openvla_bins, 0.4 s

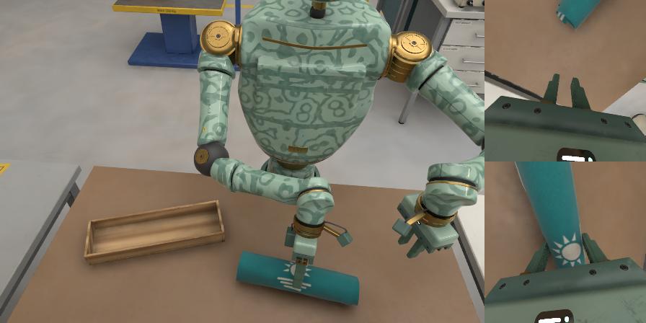R 136 269 823, -9 92 38, -23 35 -91, 62. L 365 186 748, -1 70 72, -25 -70 67, 24. Base. Camera 1627, 0 -70 -71

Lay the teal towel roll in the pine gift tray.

130 101 112 128 128 128 121 128 128 128 128 128 128 55 128 128 128
